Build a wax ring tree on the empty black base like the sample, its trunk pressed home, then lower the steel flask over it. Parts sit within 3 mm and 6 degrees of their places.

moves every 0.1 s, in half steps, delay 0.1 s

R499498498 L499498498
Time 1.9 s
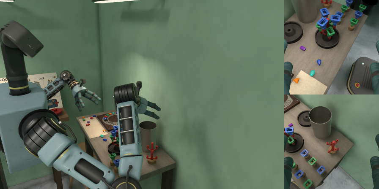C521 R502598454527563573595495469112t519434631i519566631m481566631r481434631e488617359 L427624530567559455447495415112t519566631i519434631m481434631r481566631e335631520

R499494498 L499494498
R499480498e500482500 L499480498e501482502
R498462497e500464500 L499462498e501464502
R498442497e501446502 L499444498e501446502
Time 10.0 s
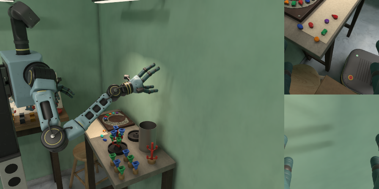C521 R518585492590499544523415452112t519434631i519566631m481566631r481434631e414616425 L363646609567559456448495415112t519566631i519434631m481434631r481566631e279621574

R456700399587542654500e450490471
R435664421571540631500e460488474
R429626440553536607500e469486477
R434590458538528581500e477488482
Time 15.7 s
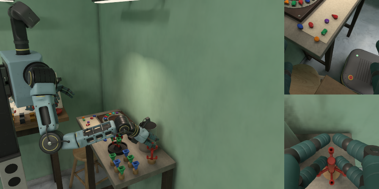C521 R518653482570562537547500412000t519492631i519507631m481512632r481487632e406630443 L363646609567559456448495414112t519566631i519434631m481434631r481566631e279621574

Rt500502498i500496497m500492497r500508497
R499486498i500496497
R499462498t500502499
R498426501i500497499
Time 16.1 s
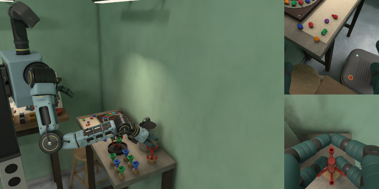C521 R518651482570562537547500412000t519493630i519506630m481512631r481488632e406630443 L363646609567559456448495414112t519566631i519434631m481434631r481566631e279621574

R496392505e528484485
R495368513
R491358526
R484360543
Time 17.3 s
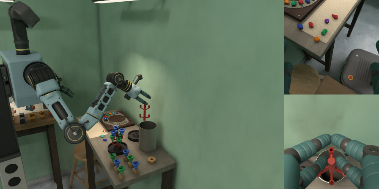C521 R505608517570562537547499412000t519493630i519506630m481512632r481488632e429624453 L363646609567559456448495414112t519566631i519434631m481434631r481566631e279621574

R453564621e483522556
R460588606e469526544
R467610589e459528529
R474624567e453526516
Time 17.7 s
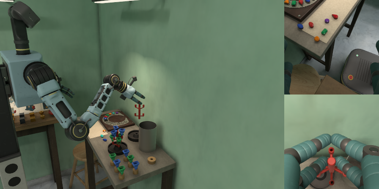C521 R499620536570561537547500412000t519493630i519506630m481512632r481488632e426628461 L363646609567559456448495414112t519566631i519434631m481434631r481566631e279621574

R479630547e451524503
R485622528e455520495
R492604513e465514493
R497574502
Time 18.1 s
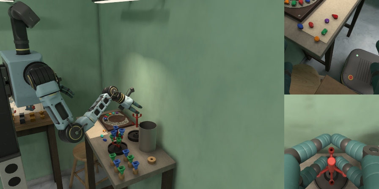C521 R496640542570561537547500412000t519493630i519506630m481512632r481488632e418631461 L363646609567559456448495414112t519566631i519434631m481434631r481566631e279620574

hold
R498518497
hold
hold
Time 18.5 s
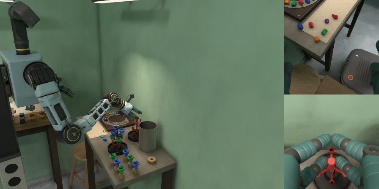C521 R496645543570561537547500412000t519493630i519506630m481512632r481488632e417632461 L363646609567559456448495414112t519566631i519434631m481434631r481566631e279620574

hold
hold
R500504497
R500508497498500501500
R500516497
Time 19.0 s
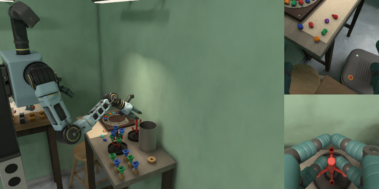C521 R497646542570561537547500412000t519493630i519506630m481512632r481488632e417632461 L363646609567559456448495414112t519566631i519434631m481434631r481566631e279620574

R500522497
R499524498
R498524497
R498518497
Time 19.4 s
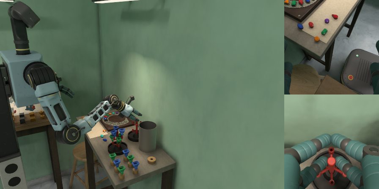C521 R497650543569562537547500412000t519493630i519506630m481512632r481488632e416632461 L363646609567559456448495414112t519566631i519434631m481434631r481566631e279620574

R498514497
R499508498
hold
hold
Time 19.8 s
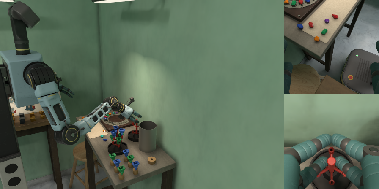C521 R496652542569562537547499412000t519493630i519506630m481512632r481488632e415632461 L363646609567559456448495414112t519566631i519434631m481434631r481566631e279620574

hold
Rt500501500i500498499m500494498r500506498
Rt500496500i500504500m500499499r500501499
Rt500491501i500509501m500504500r500496500
Rt500490501i500511501m500506500r500495500
Rm500506500r500495500
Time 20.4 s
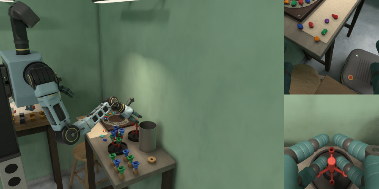C521 R496652542569562537547499412011t519486631i519513631m481514631r481485631e415632461 L363646609567559456448495414112t519566631i519434631m481434631r481566631e279621574

Rt500497500m500504500
Rm500501500
hold
R500492497
R500482497
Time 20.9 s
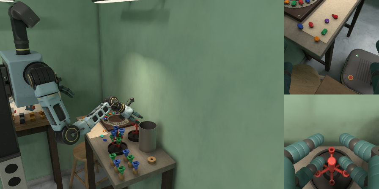C521 R496652542569562537547499412019t519483631i519518631m481518632r481482631e415632461 L363646609567559456448495414112t519566631i519434631m481434631r481566631e279620574

R500474497t500505500i500494500m500494500r500506500
R500472497
R500478497t500505500m500494500r500506500
Rt500505500i500494500m500494500r500506500
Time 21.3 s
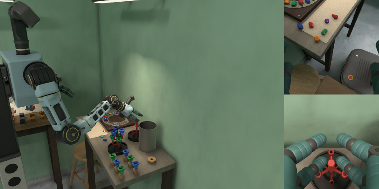C521 R497648542569562537547499412009t519487631i519513631m481513632r481487632e416632461 L363646609567559456448495414112t519566631i519434631m481434631r481566631e279620574

R499498498t500505500i500494500m500494500r500506500
R499508498t500505500i500494500m500494500r500506500
R499514498t500505500i500494500m500495500r500506500
R499518498t500504498i500494497m500494497r500506497
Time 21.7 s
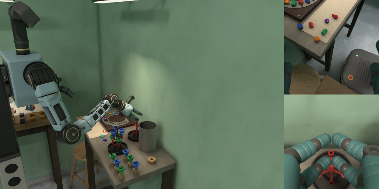C521 R497648542569562537547500412000t519493631i519507632m481507632r481492632e416632461 L363646609568559456448495414112t519566631i519434631m481434631r481566631e279620574

R499520498t500512494i500482490m500481490r500519490e500500493
R500526497t500514492i500478487m500477487r500523487
R502528496t500507497i500489495m500487494r500512495
R502528496t500502499i500496498m500494498r500505498
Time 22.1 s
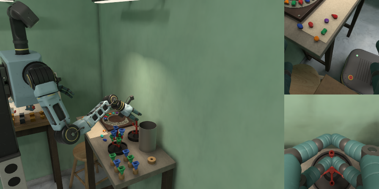C521 R496648543570561537547500412000t519494630i519505631m481506631r481494631e416632461 L362646609568559456448495414112t519566631i519434631m481434631r481566631e279620574

R502528496
Rt500502499i500496498
Rt500502499
Ri500496498
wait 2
R500518497
R500510497t500502499
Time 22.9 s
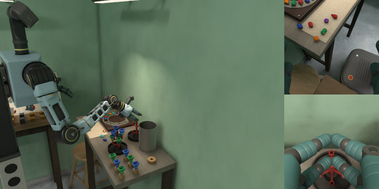C521 R496648542570561538547500412000t519493630i519506631m481507631r481493631e416632460 L362646609568559456448495414112t519566631i519434631m481434631r481566631e279621574

R502500499r500507498
R502490496m500492497
R495476486496500505500r500507498
R486462470495500511500
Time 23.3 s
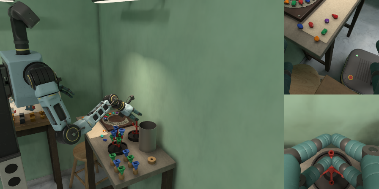C521 R497647542569562537547499412000t519493630i519506631m481506631r481494631e417632461 L363646609567559456448495414112t519566631i519434631m481434631r481566631e279621574

R471450442491500519500
R458448417488500525500t500502499i500497498m500494497r500506497e512486455
R450454394485498530500t500496500i500503500m500500499r500500499
R445462384481498533500t500487501i500513501m500511500r500489500
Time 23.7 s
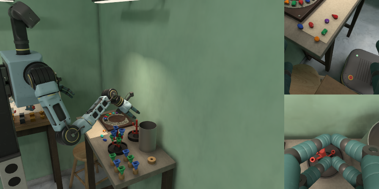C521 R491640531561572533547500412000t519492630i519507630m481506631r481493631e418630454 L363646609568559456448495415112t519566631i519434631m481434631r481566631e279621574

R444472378481498533500t500481501i500519501m500518500r500482500
R442480377481500533500i500517500m500517500r500483500
R441490375481500535500t500492500
R441500375481500535500e475484440
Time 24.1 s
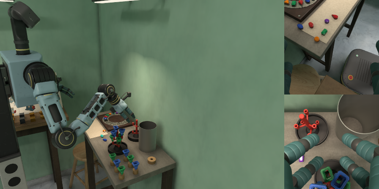C521 R482636511547584526548500412033t519475631i519524631m481523631r481477631e416628445 L363646609567559456448495415112t519566631i519434631m481434631r481566631e279621574

R441512375481500535500i500501500
R442524377480500534500e462474429
R443540381480500534500t500501500e463456413
R445554387481500533500i500499500e458450410
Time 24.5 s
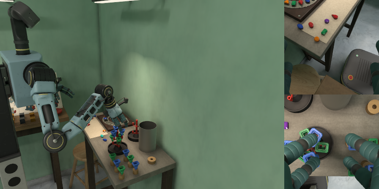C521 R472639492530594517549501413035t519474631i519525631m481525631r481475631e409624433 L363646609567559456448495415112t519566631i519434631m481434631r481566631e279621574

R449574399484500526500r500501500e437458424
R452588411490500517500e416474447
R460598430e411484467
R469602449e421490482
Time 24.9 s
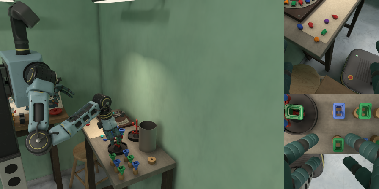C521 R464653476519598511549501413033t519475631i519525631m481525631r481476631e398619423 L363646609567559456448495415112t519566631i519434631m481434631r481566631e279621574

R481590469
R488572484
R494546492
R498522497
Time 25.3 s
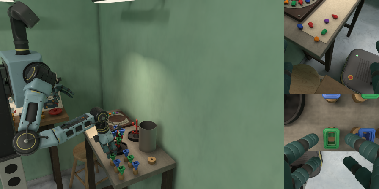C521 R462666472519598511549500413033t519475631i519525631m481525631r481476631e390618422 L363646609567559456448495414112t519566631i519434631m481434631r481566631e279621574

hold
hold
hold
R498506501498502501500
R500514503
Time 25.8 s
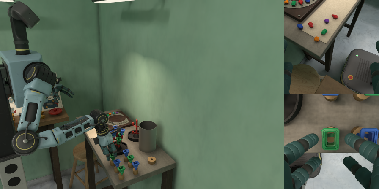C521 R462667472518598510548500413033t519475631i519525631m481525631r481476631e390618422 L363646609568559456448495414112t519566631i519434631m481434631r481566631e279621574

R500520503
R501518502
R500514500
R499510498
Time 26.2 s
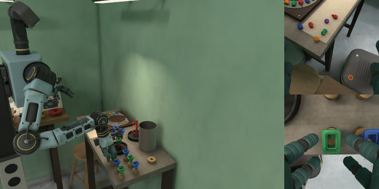C521 R462670473518598510548500412033t519475631i519525631m481525631r481476631e390619423 L363646609567559456448495414112t519566631i519434631m481434631r481566631e279621574

hold
hold
hold
R500500500t500505500i500495500m500495500r500505500
hold
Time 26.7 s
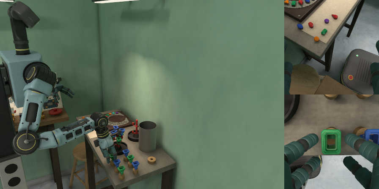C521 R462670473518598510548500412033t519475631i519525631m481525631r481476631e390619423 L363646609567559456448495414112t519566631i519434631m481434631r481566631e279621574

Rt500506500m500495500r500505500
Rt500506500i500495500m500495500r500505500
Ri500495500m500495500r500504500
Rt500502499i500497499m500498499r500502499
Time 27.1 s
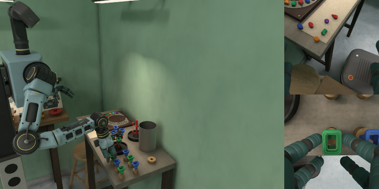C521 R462670473518598510548500412022t519482632i519520631m481519631r481482631e390619423 L363646609567559456448495414112t519566631i519434631m481434631r481566631e279621574

Ri500497499m500498499r500501499
hold
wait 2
R500478500
R500454500
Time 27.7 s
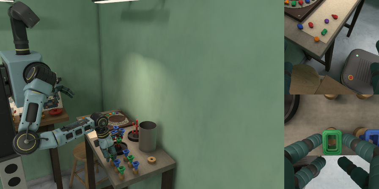C521 R462670473518598510548500412022t519482631i519520631m481516630r481484630e390619423 L363646609567559456448495414112t519566631i519434631m481434631r481566631e279621574

R502420506
R504398512e537494493
R508384526
R515382538e588488497
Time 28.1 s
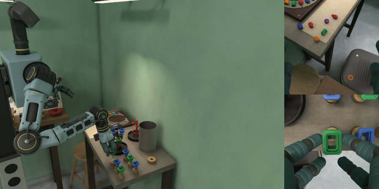C521 R462658474519598510548500412022t519482631i519520631m481516630r481484630e394618422 L363646609568559456448495414112t519566631i519434631m481434631r481566631e279621574

R520388557e621466491
R525396570500502500500e648436481
R531410586501512502500e667408487
R534422596501524502500e674386504
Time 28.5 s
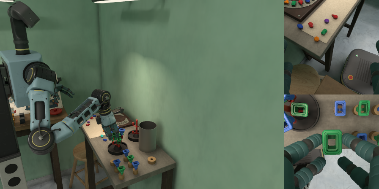C521 R466640483519598510547499412022t519482631i519520631m481516630r481484630e416611421 L363646609568559456448495414112t519566631i519434631m481434631r481566631e279621574

R537436601501536502500e662394535
R540446602500544500500e633442575
R544458604500548500500e601502615
R545468613500548500500
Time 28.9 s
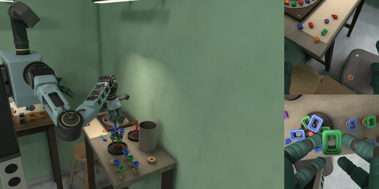C521 R472630499520598505530499405022t519482631i519520631m481516630r481484630e440600430 L363646609567559456448495414112t519566631i519434631m481434631r481566631e279621574

R547480619502548499500e566532652
R549490622502548499500e556512646
R552504620500548497500e544502638
R555518616500548497500e530498633
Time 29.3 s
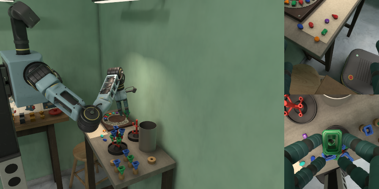C521 R480627518519598500503499400022t519482631i519520631m481516630r481484630e449604454 L363646609567559456448495414112t519566631i519434631m481434631r481566631e279620574

R558538606500546497500
R560556595500548497500
R559578576500548497500e480522607
R554596555500548497500e463538600
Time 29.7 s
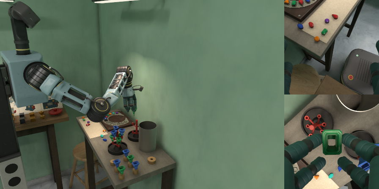C521 R489633535519598494476498403022t519482631i519520631m481516630r481484630e451604474 L363646609567559456448495414112t519566631i519434631m481434631r481566631e279621574

R544608531500546497500e446552587
R532614511500542497500e440552571
R519602499500532497500e445546551
R508586494e455536534
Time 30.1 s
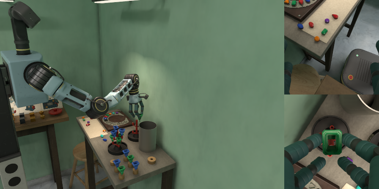C521 R497649541517598489452498412022t519482631i519520631m481516630r481484630e443611487 L363646609567559456448495414112t519566631i519434631m481434631r481566631e279621573

R501556492500508497500e471524518
hold
R499512496
hold
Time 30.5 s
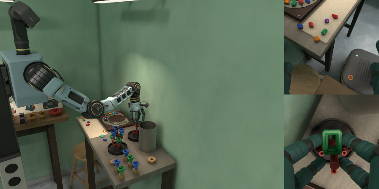C521 R498658541517598488447499415022t519482631i519520631m481516630r481484630e439614489 L363646609567559456448495414112t519566631i519434631m481434631r481566631e279620573

hold
hold
R498500497497500502500
R497502495492502503500
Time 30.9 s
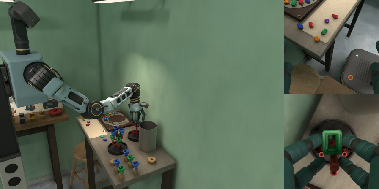C521 R498658541517598488447499415022t519482631i519520631m481516630r481484630e439614489 L363646609567559456448495414112t519566631i519434631m481434631r481566631e279620573

R495506496
R498510497
R499514498
R499516498
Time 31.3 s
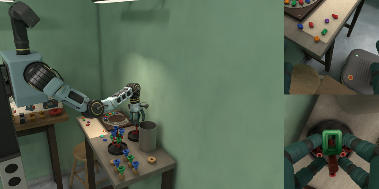C521 R497660540515598485447495416022t519482631i519520631m481516630r481484630e439613491 L363646609567559456448495414112t519566631i519434631m481434631r481566631e279620574

R498518497
R498516497
R499512498
R499508498
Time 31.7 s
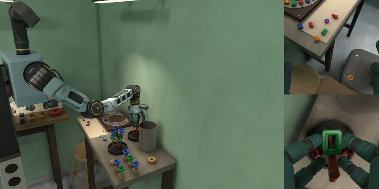C521 R497663540516598485447495416022t519482631i519520631m481516630r481484630e439614491 L363646609567559456448495414112t519566631i519434631m481434631r481566631e279620573

hold
hold
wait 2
Rt500501500i500498499
Rt500501500i500499500
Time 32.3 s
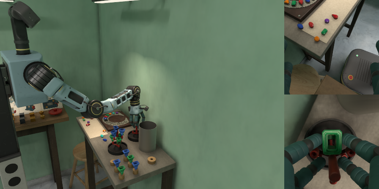C521 R497663540516598485447495416022t519482631i519520631m481516630r481484630e438614491 L363646609567559456448495414112t519566631i519434631m481434631r481566631e279620573

Rt500498500i500502500m500502500r500498500
Rt500496500i500504500m500504500r500496500
hold
Ri500502500m500504500r500497500
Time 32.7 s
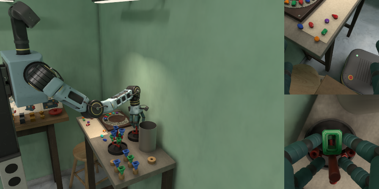C521 R497663540516598485447495416027t519479631i519522631m481518630r481481630e438614491 L363646609567559456448495414112t519566631i519434631m481434631r481566631e279620574

Rr500497501
Rm500503501
R500488497t500498500i500501500m500503501r500496501
R500466497m500503501
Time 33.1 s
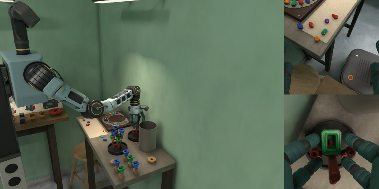C521 R497663540516598485447495416030t519477631i519523631m481522631r481478631e438614491 L363646609567559456448495414112t519566631i519434631m481434631r481566631e279620573

R502436496500492500500
R504408492498480497500
R508390484498466494500
R509382471497458492500e530484462
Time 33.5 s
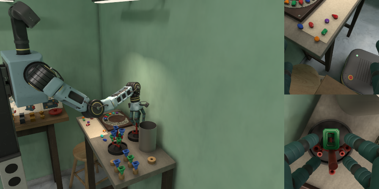C521 R498653540517597485452496413032t519476631i519524631m481524631r481476631e440613489 L363646609567559456448495415112t519566631i519434631m481434631r481566631e279620573

R508384453499454491500
R505394431499454491500
R502412408499452491500
R496432390499452491500e509504388
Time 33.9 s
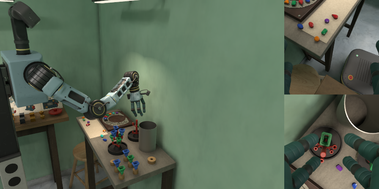C521 R500635533526596491475497403032t519476631i519524631m481524631r481476631e444612479 L363646609567559456448495415112t519566631i519434631m481434631r481566631e279621574

R492456378500452490500e497508370
R487476370500454490500e482508356
R484496367501454492500e465504346
R482510366501452492500e452486331
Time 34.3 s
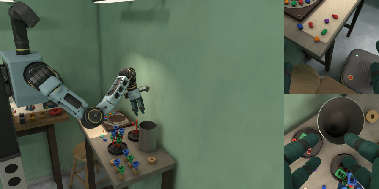C521 R499627514533594499501499400032t519476631i519524631m481524631r481476631e442614456 L363646609567559456448495415112t519566631i519434631m481434631r481566631e279621574

R479526370501452492500e435478331
R478538376501452492500
R478552386504452492500
R481566393504452492500
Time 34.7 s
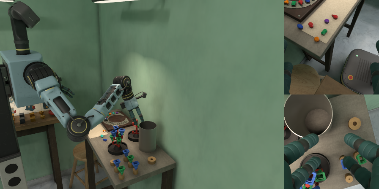C521 R496632493537593510528499404032t519476631i519524631m481524631r481476631e430611431 L363646609567559456448495415112t519566631i519434631m481434631r481566631e279621574

R484582404504460492500
R487596416501474494500
R490606434
R492608454
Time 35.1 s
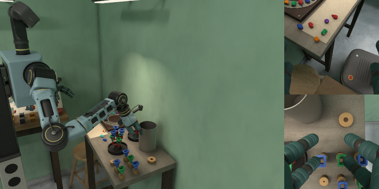C521 R494645479537591521548501412032t519476631i519524631m481524631r481476631e413614422 L363646609568559456448495415112t519566631i519434631m481434631r481566631e279621574

R495600472
R495582486
R497558492
R496532498
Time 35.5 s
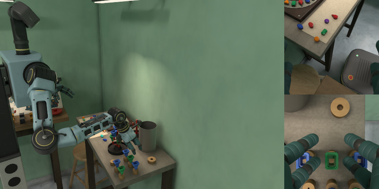C521 R493661474537591520548500412032t519476631i519524631m481524631r481476631e408616423 L363646609567559456448495414112t519566631i519434631m481434631r481566631e279621574

hold
hold
hold
hold
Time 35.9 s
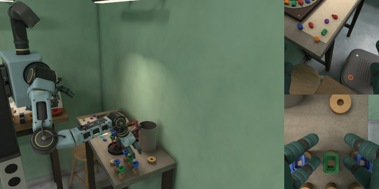C521 R493664474537591520548500412032t519476631i519524631m481524631r481476631e407617423 L363646609567559456448495414112t519566631i519434631m481434631r481566631e279621574

R500506500
R501514502
R501520502
R501518502
R500512500
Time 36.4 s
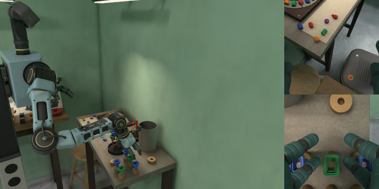C521 R493666474537591520548500412032t519476631i519524631m481524631r481476631e407617424 L363646609567559456448495414112t519566631i519434631m481434631r481566631e279621574

Rt500505500i500495500m500495500r500505500
R499504498
Rt500505500i500495500m500495500r500505500e501494494
Rt500505500i500495500m500495500r500505500
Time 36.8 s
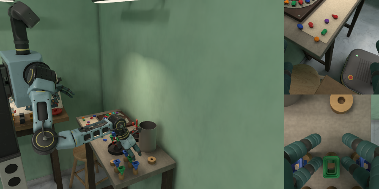C521 R493667474537591520548500412024t519480631i519520631m481520631r481480631e407618424 L363646609567559456448495414112t519566631i519434631m481434631r481566631e279621574

Rt500505500i500495500m500494500r500505500
Rt500505500i500495500m500499500r500500499
Rt500505500i500495500r500500499
Rt500505500i500495500m500500499
